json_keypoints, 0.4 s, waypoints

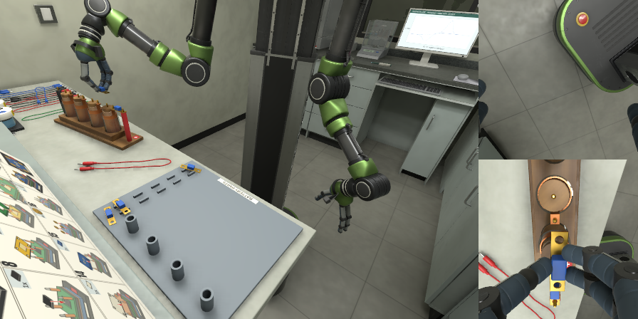R 294 -545 1048, -2 0 -100, -100 4 2, 8, tips 0 -13 145, 12 12 147, -12 12 146. L 167 317 673, -11 -10 -99, -69 -71 15, 126, tips 0 75 145, 12 -74 147, -12 -74 147. Base. Camera 914 191 1337, -79 -26 -56, -35 93 6
{"right": {"points": [295.7, -544.9, 1167.6, 307.8, -545.1, 1047.4, 279.7, -544.0, 1047.8], "thumb": [0.0, -13.1, 145.3], "index": [11.5, 12.0, 146.6], "middle": [-11.5, 12.2, 146.2]}, "left": {"points": [180.6, 329.0, 791.5, 116.5, 265.6, 683.8, 217.8, 368.6, 662.0], "thumb": [0.0, 75.2, 145.4], "index": [11.5, -74.1, 146.5], "middle": [-11.5, -74.1, 146.5]}, "base": [0.0, 0.0, 0.000]}

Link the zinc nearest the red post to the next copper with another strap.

{"right": {"points": [294.2, -548.7, 1166.3, 302.5, -548.7, 1046.2, 282.5, -547.9, 1046.4], "thumb": [0.0, -5.3, 142.6], "index": [11.5, 3.6, 143.6], "middle": [-11.5, 5.3, 143.5]}, "left": {"points": [179.5, 326.2, 792.9, 115.6, 263.1, 685.0, 216.9, 366.1, 663.5]}, "base": [-0.3, -1.0, 0.000]}
